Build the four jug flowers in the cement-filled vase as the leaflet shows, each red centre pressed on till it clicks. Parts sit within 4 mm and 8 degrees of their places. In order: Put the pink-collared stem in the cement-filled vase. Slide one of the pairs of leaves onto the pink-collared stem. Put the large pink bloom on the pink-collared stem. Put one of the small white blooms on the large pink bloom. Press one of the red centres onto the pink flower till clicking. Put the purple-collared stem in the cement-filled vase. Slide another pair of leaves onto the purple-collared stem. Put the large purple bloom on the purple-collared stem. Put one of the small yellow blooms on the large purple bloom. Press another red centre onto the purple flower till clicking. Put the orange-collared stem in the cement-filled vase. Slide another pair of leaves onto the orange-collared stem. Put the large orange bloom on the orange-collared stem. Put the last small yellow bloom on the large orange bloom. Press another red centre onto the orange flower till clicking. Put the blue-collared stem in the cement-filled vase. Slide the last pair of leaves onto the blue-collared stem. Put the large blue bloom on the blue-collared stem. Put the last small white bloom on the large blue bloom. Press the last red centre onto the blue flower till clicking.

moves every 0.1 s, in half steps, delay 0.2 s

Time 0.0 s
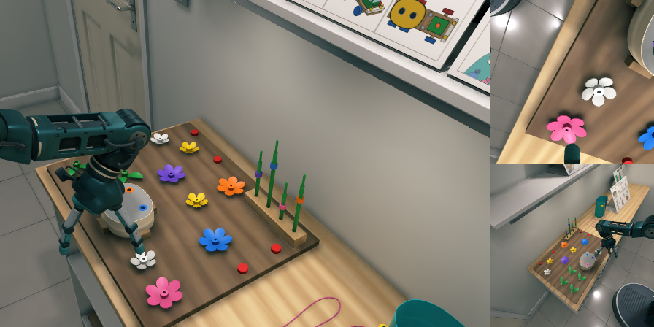C537 R439681418500600500582500557148t500416653i573542653m427542653e406598390

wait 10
R506498498
R527496486504500495500
R566488467506500485500
R605480439508498478500
R639466408508498471500
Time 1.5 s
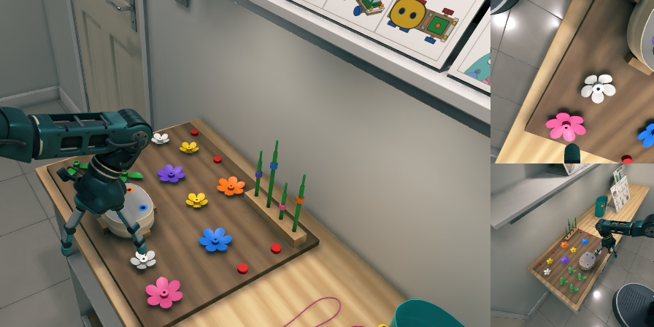C537 R442680417502600501582498557148t500416653i573542653m427542653e407598389

R656454374505498464500
R657440340498500458500
R641428310491500459500
R618418290484502459500
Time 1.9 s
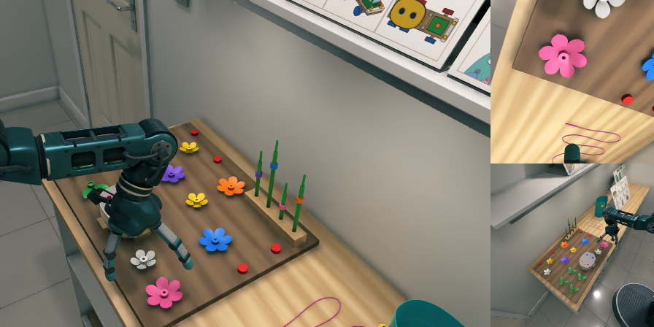C537 R470673399522597507579478558148t500416653i573542653m427542653e413600377

R585418290480504465500
R557422302478506472500
R530434333477506480500
R510450376479506486500
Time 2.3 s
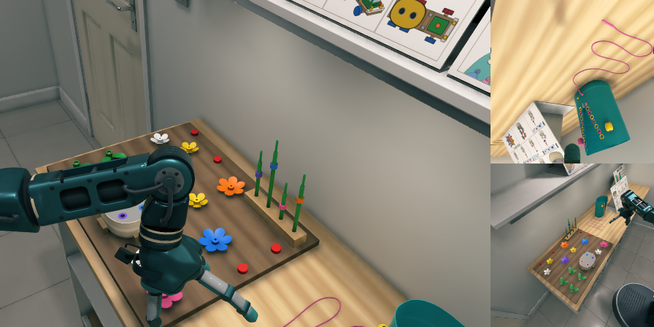C537 R496657356548588498571463560148t500416653i573542653m427542653e416604357

R502470430488504491500
R500488474495502496500
hold
hold
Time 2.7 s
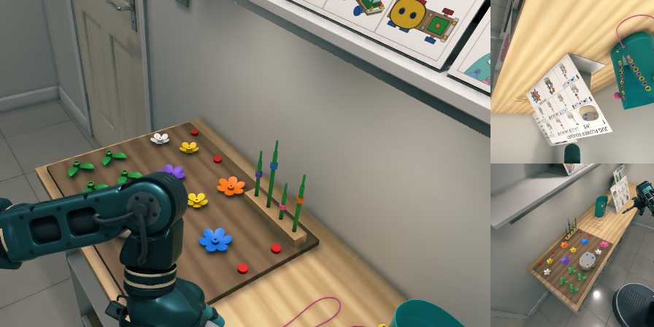C537 R500645327557581486569463562148t500416653i573542653m427542653e415606346

hold
hold
B500500506
B500500517
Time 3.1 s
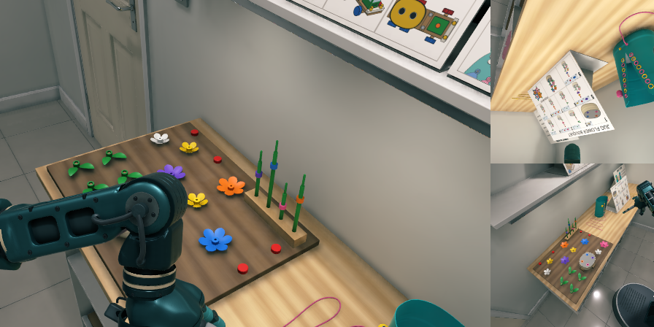C537 R500645327557581485569463562148t500416653i573542653m427542653e415606346

R498500501 B500500530
R498500504 B500500541
B500500551
B500500560
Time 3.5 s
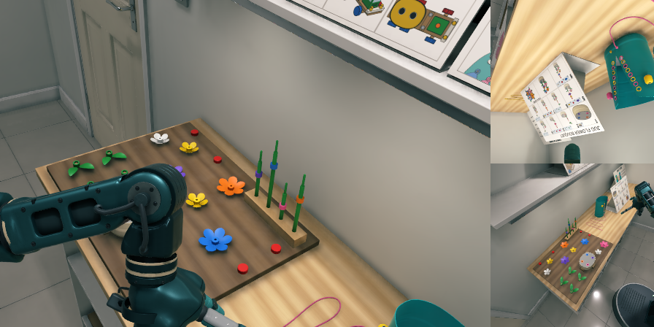C537 R501645334558581487566463565148t500416653i573542653m427542653e415606350

R499500503 B500500567
B500500573
B500500577
B500500579
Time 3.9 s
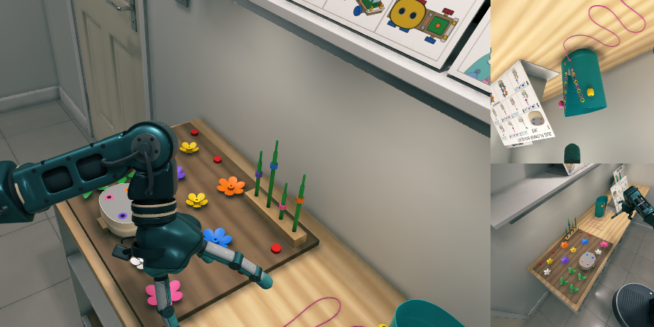C537 R498645364559581497554463576148t500416653i573542653m427542653e411606364

B500500578
R500498500 B500500575
B500500571
B500500566
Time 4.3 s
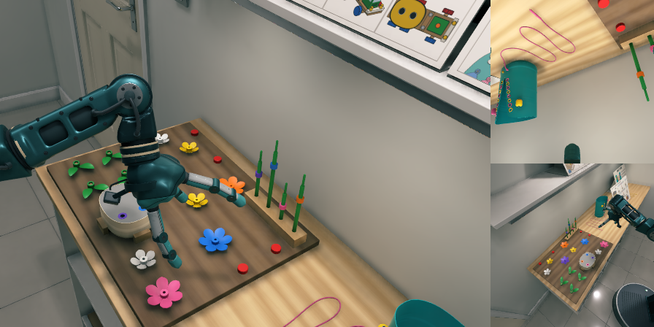C537 R486645401558581511535463586148t500416653i573542653m427542653e402606381

B500500559
B500500549
R502500498 B500500538
B500500527
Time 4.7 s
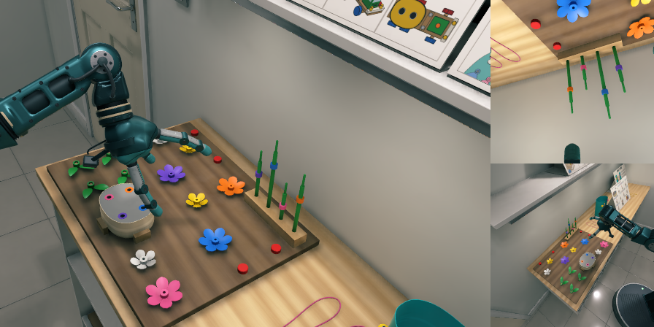C537 R472645427555581521519463591148t500416653i573542653m427542653e391606394

B500500515
R502500496 B502500504
B510500499
B522500499
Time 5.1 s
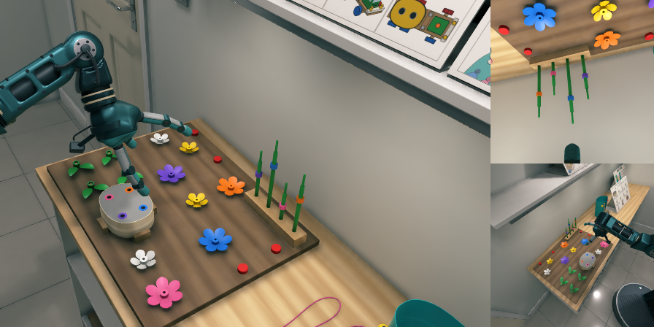C537 R461645442552581527509463593148t500416653i573542653m427542653e386606398

B535500499
B545500499
B553500499
B560500500
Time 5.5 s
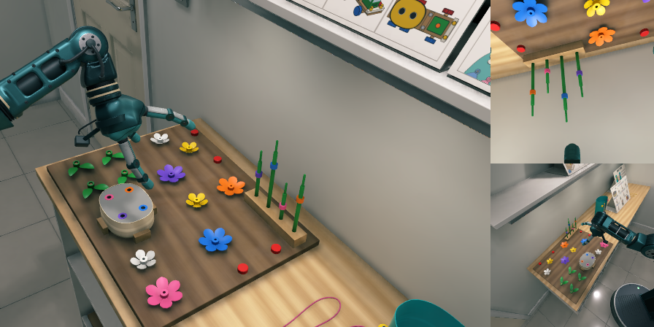C537 R463644448553580528509462592148t500416653i573542653m427542653e388606406

B564500500
B565500499
B563500499
B560500499
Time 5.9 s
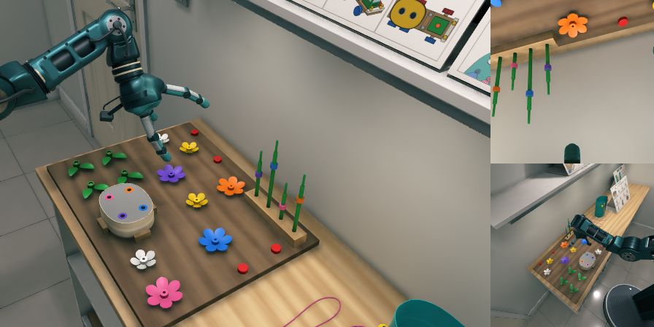C537 R469645474552581527509463592148t500416653i573542653m427542653e393606431

B553500500
B545500500
B535500500
B523500499
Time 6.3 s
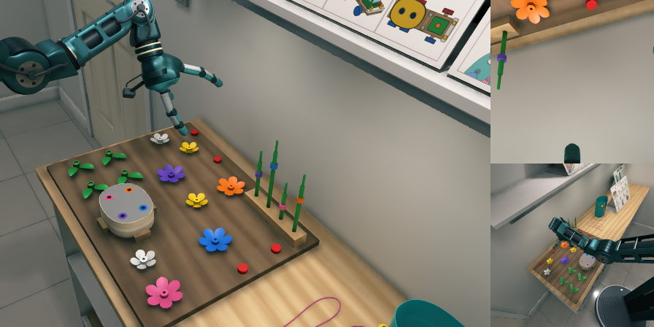C537 R475645499552581527509463593148t500416653i573542653m427542653e399606456

B511500499
B503500495
B500500486
B500500473
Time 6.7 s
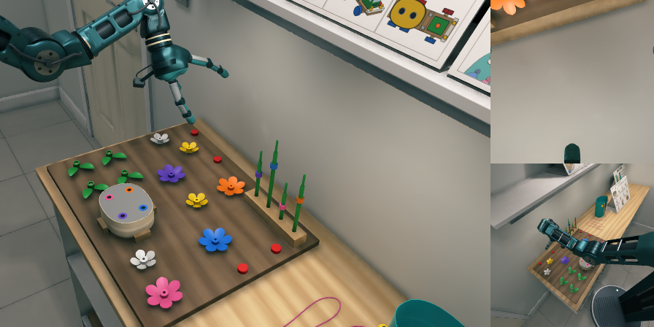C537 R478646510552581526510463593148t500416653i573542653m427542653e402606466

B501500461
R504502502 B502500451
R504502500 B503500441
B503500434
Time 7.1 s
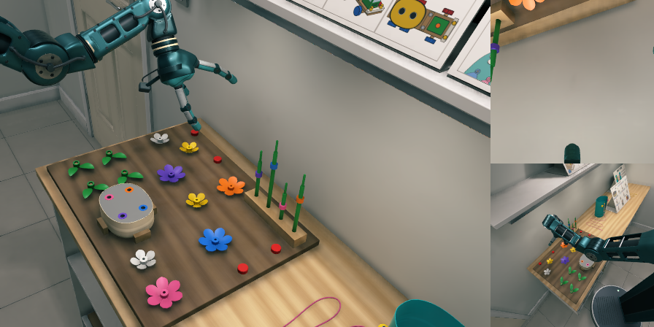C537 R485645499554581523516463591148t500416653i573542653m427542653e406606463

B504500428
R499498496 B504500424
R500500498 B504500422
B503500423
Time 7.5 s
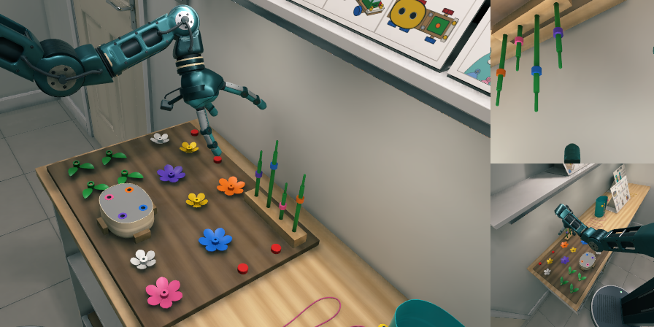C537 R502645473558581512533463587148t500416653i573542653m427542653e417606452

B503500425
B503500428
B504500434
B503500442
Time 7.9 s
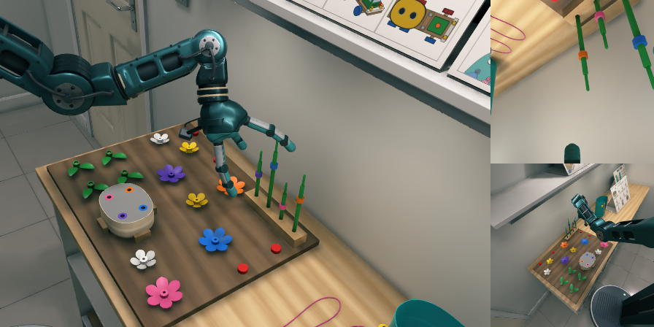C537 R515645437559581499552463577148t500416653i573542653m427542653e427606436

B502500452
R499500503 B502500462
R499498503 B502500474
B501500486
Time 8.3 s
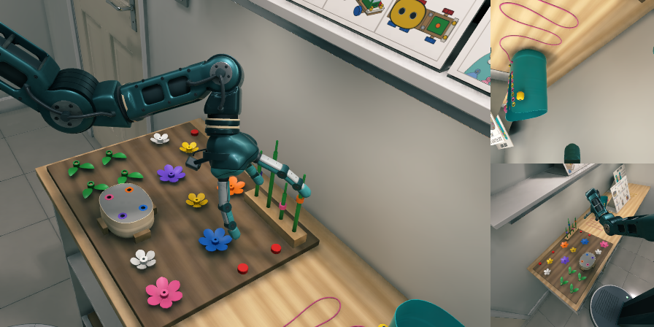C537 R518645409558581488565463566148t500416653i573542653m427542653e432606423

R499500506
hold
hold
hold
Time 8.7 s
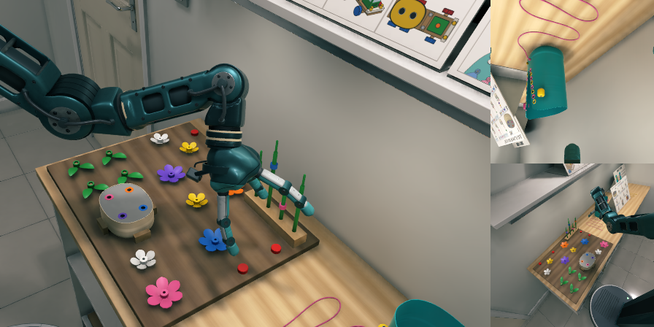C537 R519645401557581485569463563148t500416653i573542653m427542653e433606419

hold
hold
R500502500
R500510500e500512500
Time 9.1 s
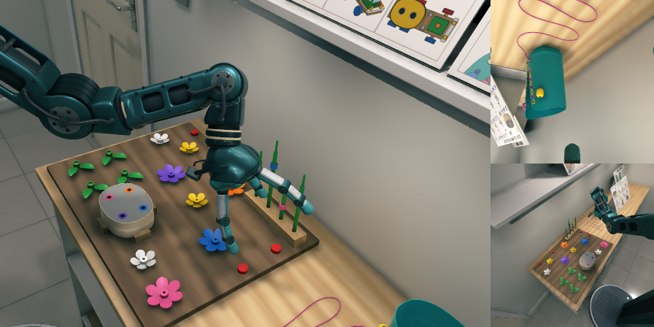C537 R519645401557581485568463563148t500416653i573542653m427542653e433606420

R498524501e500524500
R500536500e500536500
R500544500e500542500
R500554500e498546501
